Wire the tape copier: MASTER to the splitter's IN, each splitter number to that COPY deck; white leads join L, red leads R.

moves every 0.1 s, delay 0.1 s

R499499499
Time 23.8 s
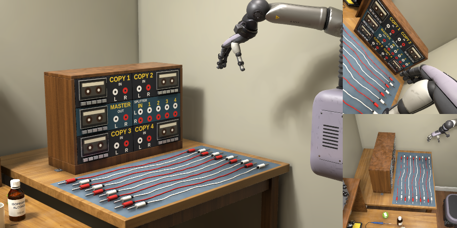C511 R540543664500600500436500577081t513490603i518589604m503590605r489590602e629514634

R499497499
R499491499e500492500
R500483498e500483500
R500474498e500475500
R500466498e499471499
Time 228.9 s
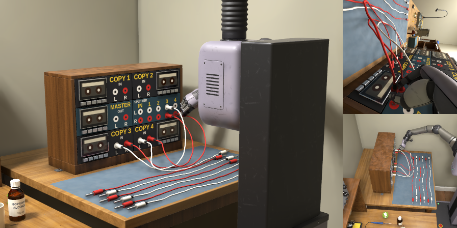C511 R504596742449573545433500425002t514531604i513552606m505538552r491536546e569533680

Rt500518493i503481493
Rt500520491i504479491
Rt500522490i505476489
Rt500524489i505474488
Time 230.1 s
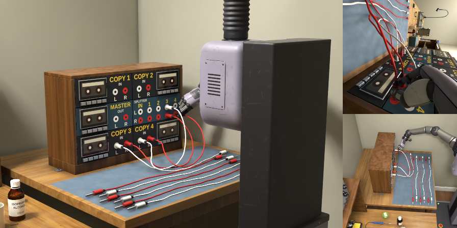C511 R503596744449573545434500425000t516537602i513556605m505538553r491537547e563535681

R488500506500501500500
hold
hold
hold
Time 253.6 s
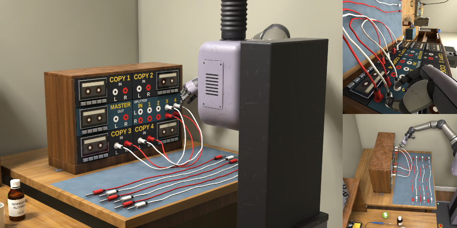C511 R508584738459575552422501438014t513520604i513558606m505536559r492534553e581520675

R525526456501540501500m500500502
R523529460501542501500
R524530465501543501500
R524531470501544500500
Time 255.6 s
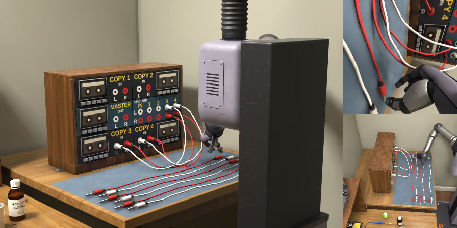C511 R534624713550573547431500573014t513521605i513558606m505536562r492534555e572529679

R499523502e493516502
R499516500e493512502
R500508499
hold
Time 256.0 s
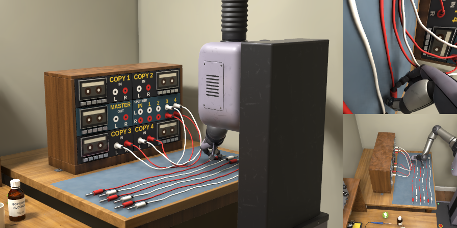C511 R533631714548573548429500571013t513521605i513557605m505536562r492534555e569534680

hold
Ri500501500
hold
Rt501505500i501494500
Ri501495500
Rt501506500i501494500
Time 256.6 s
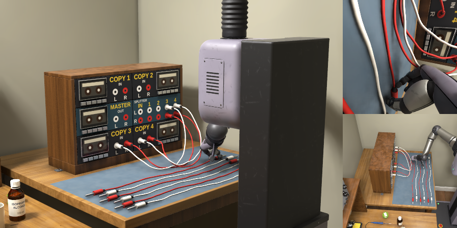C511 R534631713548573548429500571013t512522605i512558606m505536562r492534555e569534680

Rt501506500i501492500
Rt501506500
Rt501506500i502490499
Rt501506500i502488499
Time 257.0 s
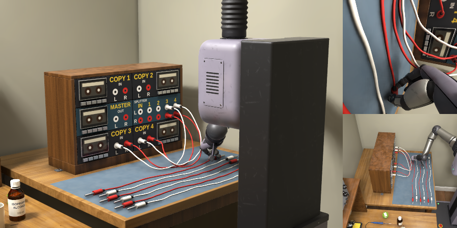C511 R533631714548573549429500570004t512528605i512555607m505536562r492534555e569534680

Rt500502499i501490498
Rt501513495i503481494m500500499r500500499
Rt503523490i506471488m500500498r500500497
Rt504530486i507466483m500500497
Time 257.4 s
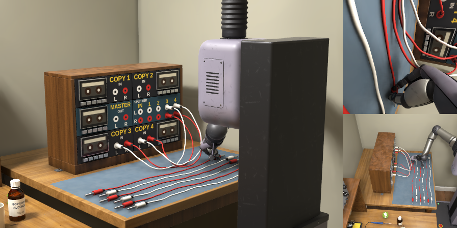C511 R533631714548573549429499570001t512530605i513552607m505536562r492534555e569534680

Ri507466483m500500497r500500498
Rm500500497r500500498e494497501
Rm500500497r500500498e483492501
Rr500500498e469485502
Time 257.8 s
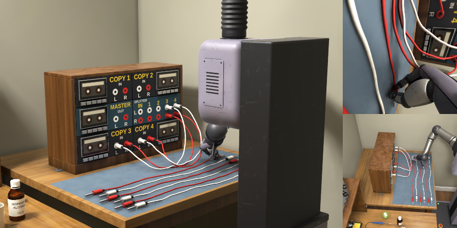C511 R533631714548573549429499570000t512532605i513552607m505536558r492534552e568534680

Rm500500497r500500498e459483501
Re454482499
Rm500500498r500501498e453484497
Re450486494
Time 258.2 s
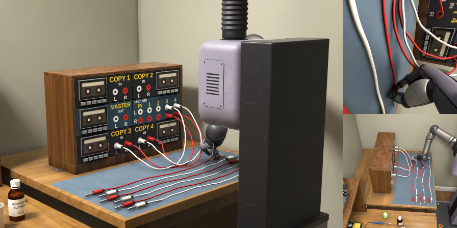C511 R533631714548573549429499570000t512532605i513552607m505536555r492534549e558529681

R501494498e457482492
R501483498m500501499r500501499e471476491
R496467494500498501500
R489452489500493502500t503524490i506470487m500501499r500501499
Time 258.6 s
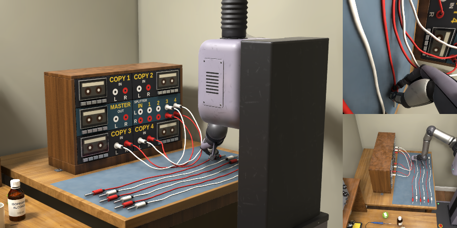C511 R533630713548573548429500570000t512532605i513551607m505537554r492535548e544523679

R483448482500485505500t502516494i504478492m500501499r500501499
R479453478500475507500t502515495i504480493
R477463476500468510500t502519493i504477491
R476470476500464511500t503522491i503474489
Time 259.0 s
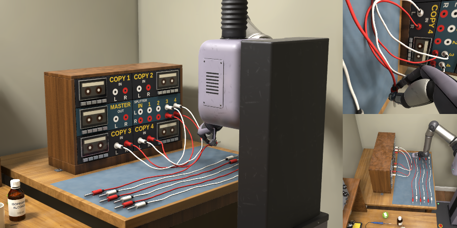C511 R529615709538575554420497560001t512530605i515551607m505538553r492536547e547509675

R474475478500463512500t505524490i500473488e538484495
R472476480501462512500t507527488i503470486e538488495
R469476483501462512500t508529486i506468484e536493496
R467476487501462512500t508530486e533495496
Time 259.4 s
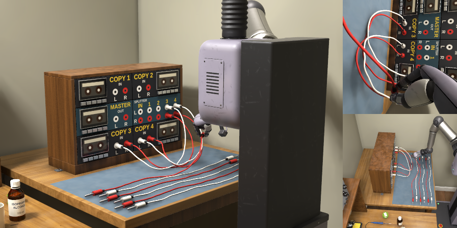C511 R520607703505578563404486525001t509531605i513550607m505538553r492537547e558502673

R464476491500462511500
R462477494500462511500
R460477497501462511500
R458478500501462511500t508527488i505471486
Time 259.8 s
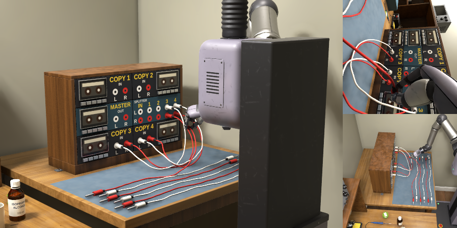C511 R507599700469576557405473485001t509531605i513550607m505538553r492537547e567501672

R454481504501463511500t509528487i506470485
R451485507500465510500t508521492i504477491
R451495510500472507500t506516495i502482494
R455504512499481505500t504517494
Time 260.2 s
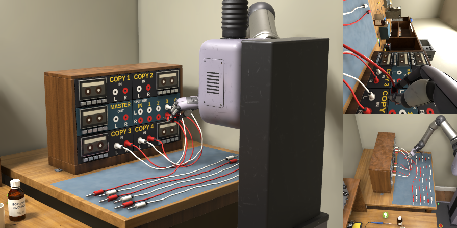C511 R492592701440569540423462449001t512530605i513550607m505538553r492537547e562504674

R462511513i503481493
R470513513t501518494
R480511510500499501500t500517494
hold
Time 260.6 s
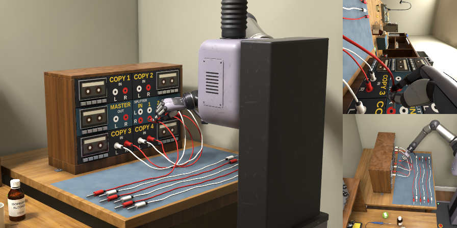C511 R479595705431567528434459437002t514529606i513550607m505538553r492537547e550512677

Rt500518494i503482494
hold
hold
hold
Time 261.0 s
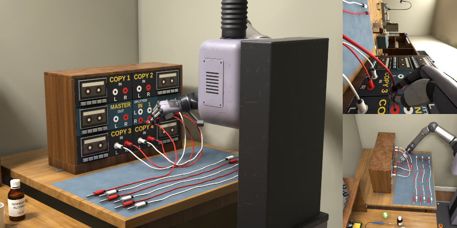C511 R476597707431567528434459437002t513530605i513550607m505538553r492537547e548515677

R497498503500500499500
R494497507500500498500
R490497511500499497500
R488498512
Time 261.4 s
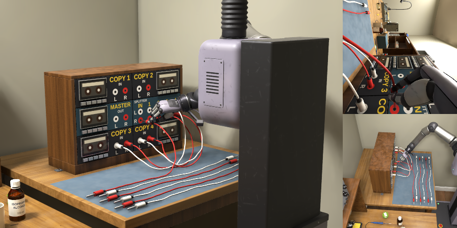C511 R476596708432567528434459437002t512530605i513550607m505538553r492537547e547515677

R487499512500500499500
R488499511
R491498507
Rt500520493i504478492
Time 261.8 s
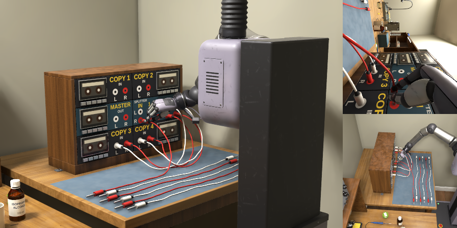C511 R472596711433569528433460437002t513530606i513550607m505538553r492537547e543517677

Rt500523491i505476490
Rt500526489i505474488
Rt500528487i505472487
Rt501531485i506470485
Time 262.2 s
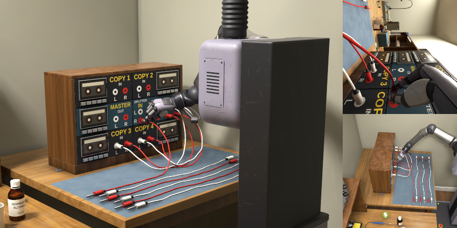C511 R471596712433569528433460437002t513529606i513549607m505538553r492537547e542518677

R498499501t500516494i503484494
R499499500t500499500i499500500
R500499499t500498500i499501500
R501499498t499497500i498502500
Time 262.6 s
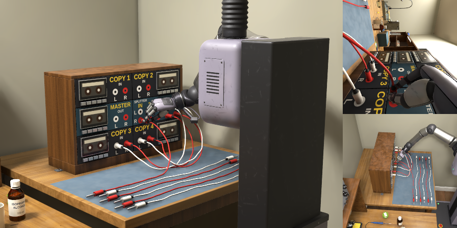C511 R471596712433569528433460437004t513528606i514551607m505538553r492537547e542518677

R504499495500500500500t500497500i499503499
R507500490t500494499i499507498m500500502r500499502
R508501488t500497499i500505499m500499505r500499504
R506501490t500499499i500502499m500499503r500499504
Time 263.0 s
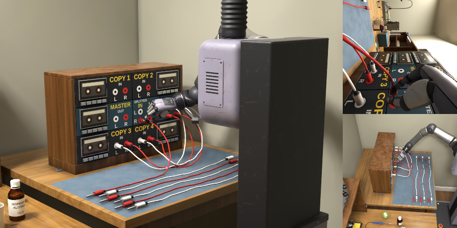C511 R473596711433568528433460437011t513523605i513555606m506538554r492536548e543517677

Ri500499500m500499505r500499505
Rt500501500i500498500m500500503r500499504
Rm500501503r500499504
Rm500500502
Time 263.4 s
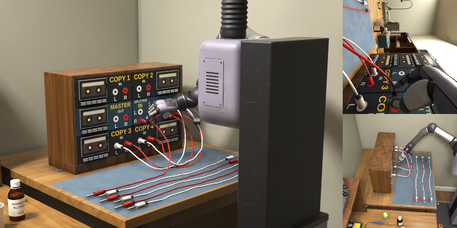C511 R474597709433568528433460437010t513523605i513555606m506537559r492534554e544516677

Rt499504500i500495500m500499503
Rt499505500i500494500
Rt500506500i501494500
Rt500505500i501493500
Rt500505500i501494500
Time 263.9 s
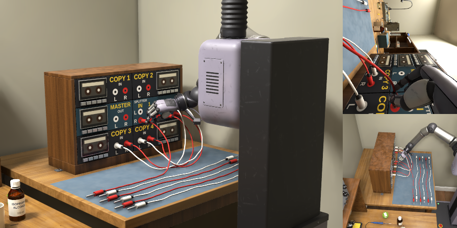C511 R474596709433568528433460437002t512528605i513550606m506536562r492534555e544516677

Ri501494499
Rt500507498i501492497
Rt501513495i502487494m500500498r500500497
Rt502520492i503480491m500500497
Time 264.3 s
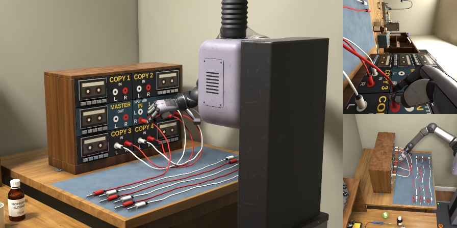C511 R474596709433568528433460437000t512530605i514546606m506536562r492534555e544516677

hold
Ri503481492m500500497r500500498
Rt501513496i501486495r500500498
R499499499t501510497i500490496m500500497r500500498
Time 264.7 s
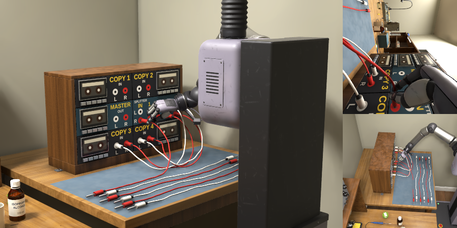C511 R474597709433569528433460437000t512532605i515544606m506536559r492534552e544516677

R495499504r500500498
R491499508m500500497r500500498
R487499512t501512496i502488496r500501498
R485499515t501514495i503487495r500501498
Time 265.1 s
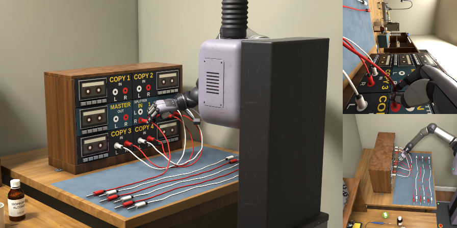C511 R473597710433569528433460437000t513531605i514544606m506536555r492534549e543517677

R486498514t500516494i503485494m500501499
Rt499517494i501484493m500501499r500501499
Rt498518493i500482492m500501499
Rt499520492i503481491
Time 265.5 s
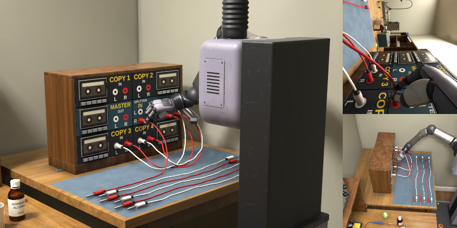C511 R471597712433569527433460437000t516532605i515543605m506537554r492535547e541519677

hold
hold
R498497503t498517493i502485493
R501497501t497506497i500497498m500499504r500499503
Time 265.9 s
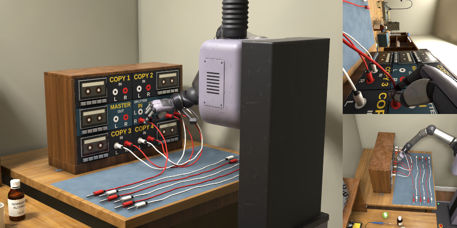C511 R470597712433569527433460437000t517532605i515542605m506538553r492536547e540519677

R502497500t496493499i498511500m500500505r500498506
R503496499t496489500i498515500m500499507r500499505
R509490496t496488500i498516500m500500506r500500505
R517486491500501500500t497490500i499511500r500500503e518481498
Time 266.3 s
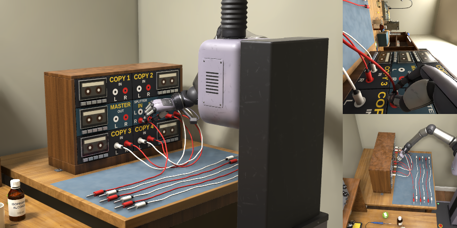C511 R471596712433568528433460437008t513525604i513553605m506537560r492534553e541518677

R531484488500508498500t500497500i500503500e533470496
R542487486500516495500t500501500i500499500e544465494
R548497487501525493500
R549508489500532491500
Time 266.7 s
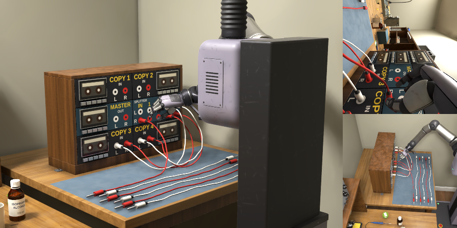C511 R481592710438570535426462444015t512520604i513559605m506537562r492534555e550511676

R548516490500535489500
R546520491499536488500e528489493
R546521491499536488500e506488493
R546522493500537488500e487487494
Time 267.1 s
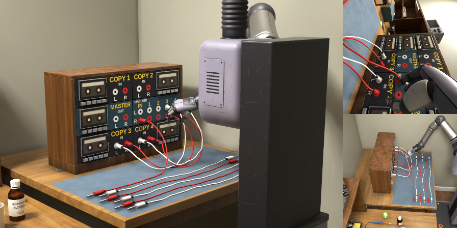C511 R497597708462575554407471476014t512521604i513558605m506537562r492534555e564505674

R547522495500538487500e475490496
R548522497501539487500e469495498
R549522497501539487500e467500500
R549522497501539487500e468506502
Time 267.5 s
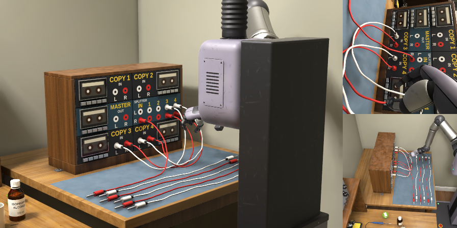C511 R512604706496578562403483516014t512521604i513558605m506537562r492534555e559501672

R548521497501539488500e471511503
R546523498501538488500e474516505
R545529500501536489500
R541535502500531490500
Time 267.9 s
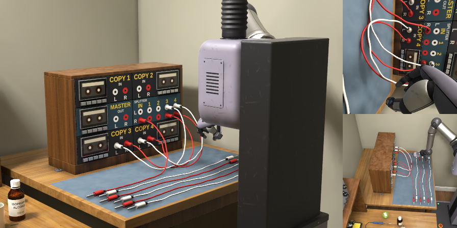C511 R529611705532576557416494554014t512521604i513558605m506537562r492534555e550504673

R531536504500521494500
R519532504
R509521503
R504511501
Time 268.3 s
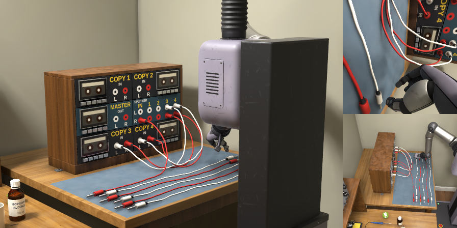C511 R539622707549573547431500572014t512521604i513558605m506537562r492534555e545514677

hold
hold
hold
R501506502500501499500
R502513504500502499500
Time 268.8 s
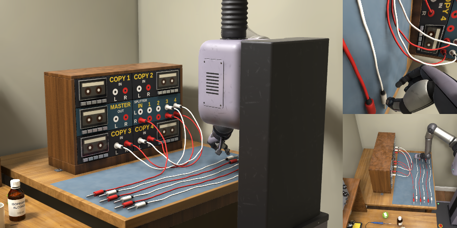C511 R540624707549573547431500572014t512521604i513558605m506537562r492534555e545517677

R503518505500502499500
R504518504
R507513506
R509507507
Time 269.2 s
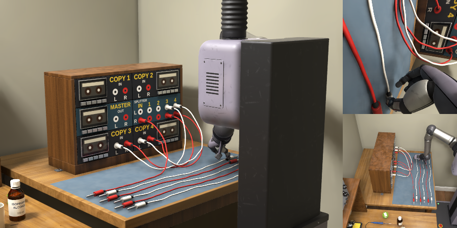C511 R540629708550573546432500573014t512521604i513558605m506537562r492534555e544522678

R509504508
R508503507
R506502504
hold
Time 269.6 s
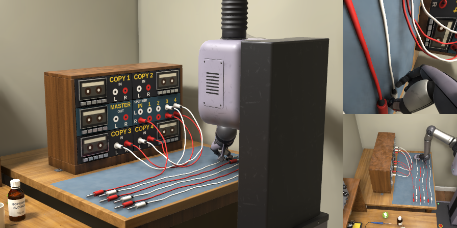C511 R543631711550573546432500574014t512521604i513558605m506537562r492534555e545524679

Rt501500500
hold
hold
Rt501504500i500496500
hold
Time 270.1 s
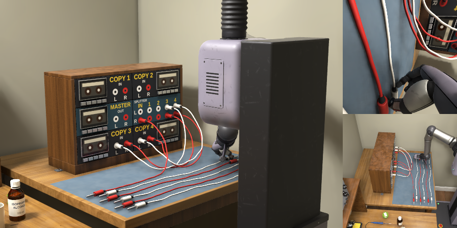C511 R544631711550573546432500573014t512521604i512558605m506537562r492534555e545524679

Rt501504500
Rt501504500i501495500
Rt501504500i501495500
Rt501504500i501494500
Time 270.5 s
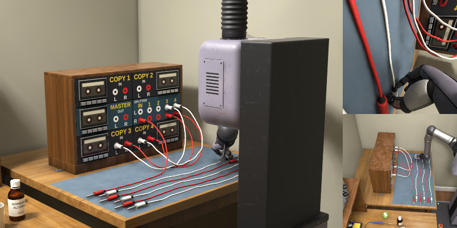C511 R544631712550573547432500573009t512525604i512556606m506537562r492534555e545524679

R500501499t501504500i501493500
Rt500504500i501492499
Rt500504500i501491499
Rt500501500i501493499
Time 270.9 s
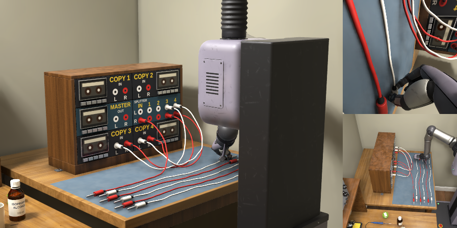C511 R544631712550573547432500573004t512529605i513553607m506537562r492534555e545524679

Rt501510496i502485495m500500499r500500499
Rt502520492i504476490m500500497r500500497
Rt503526488i506471485
Rt503524488m500500497r500500498
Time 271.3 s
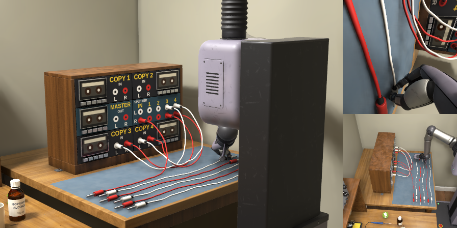C511 R544631712550573547432499573001t512530604i513551606m506537560r492534553e545524679

R500496497t504525488i505471485m500500497r500500498e504496500
R500485497r500500498e505485498
R495468495499499500500m500500497r500500498e506469494
R487451491500496501500t503518493i504478491r500500498e507453489
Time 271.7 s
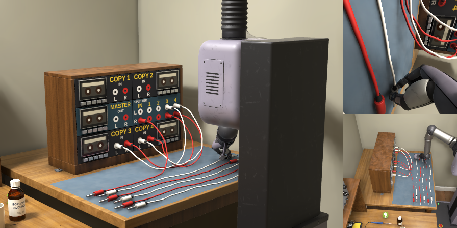C511 R544629712550573546432500574001t512531604i513550606m506537557r492534551e546523679

R477442488500488503500t502511497i502485495m500500498r500500498e511445484
R468442486500478506500t502512496m500500498r500501498
R462446487500469509500t502515494i503482493m500500498
R459451488500464511500t502519493i503481492r500501499
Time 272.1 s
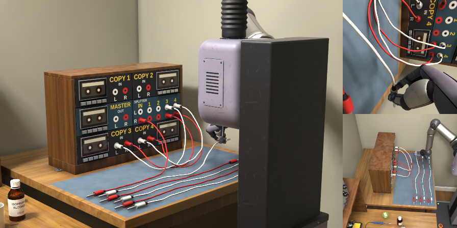C511 R536612709540575553422497563002t513529605i513550606m506537554r492535548e549507675

R457455489500462512500t502521491i504478490m500501499r500501499
R457458489501462512500t503523490i505476489
R456462490501461511500t503526488i505474487
R456466490500461511500t503527487i505473486e548495491
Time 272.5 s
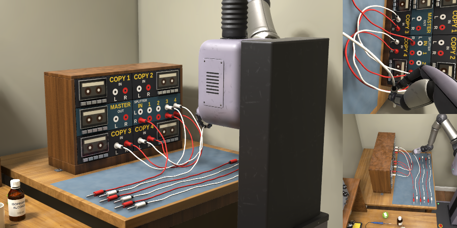C511 R522598706506578563405486527002t513529604i513550606m506538553r492536547e559495668

R456470491500460512500e551508496
R457474492500461512500t504526488e549519501
R458478493501461512500e535525507
R458481495502462511500e510522511
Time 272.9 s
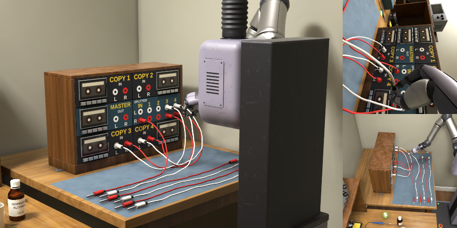C511 R506588703469576557405473485001t513530604i513550606m506538553r492536547e573495666

R456485497502462511500
R452491498501462510500
R451499501499467508500t503520492i504479491m500500499
R453508506499477506500t502512496i502486495
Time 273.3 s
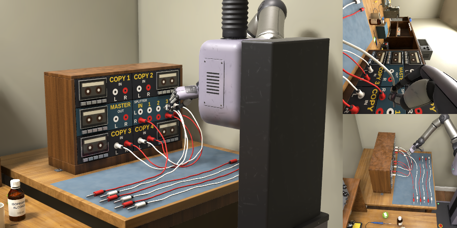C511 R491584702440569540423463448002t513530604i513550606m506538553r492536547e572501670

R460513510499487503500t502516494i503484494
R467515513500494502500t502519493i503481493
R477512510t502516494i503484494
R486507506t501513496i502486495
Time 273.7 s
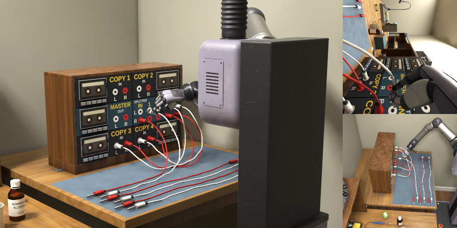C511 R478588706432568529433460437002t513529604i513550606m506538552r492536547e557508676

hold
hold
Rt502514495
hold
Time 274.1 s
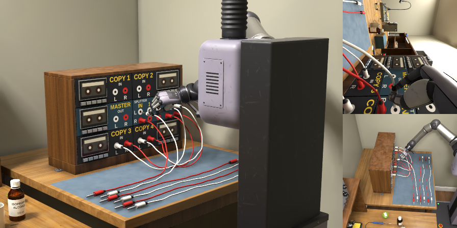C511 R476589707432567529434460437003t513529605i513550606m506538552r492536547e554511677

R499499500
R497498503499500500500
R495497507498500499500
R492497510
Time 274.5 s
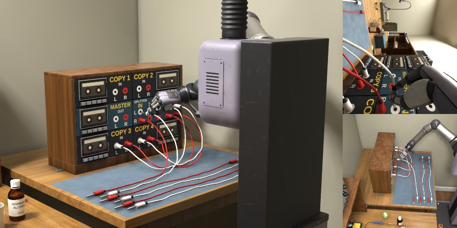C511 R476589707432567529434460437002t513529605i513550606m506538552r492536547e553511677

R489497512
R488498512
R488499511
R491499508
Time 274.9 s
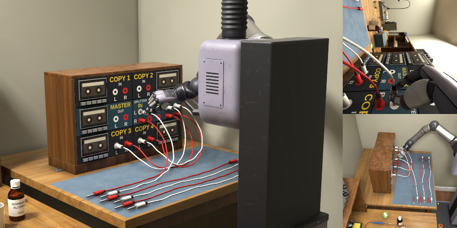C511 R472588711432568527433459438002t514529604i513550606m506538552r492536547e549512677

Rt501516494i503483494
Rt501519492i504481492
Rt501521491i504478491
Rt501523490i504476489
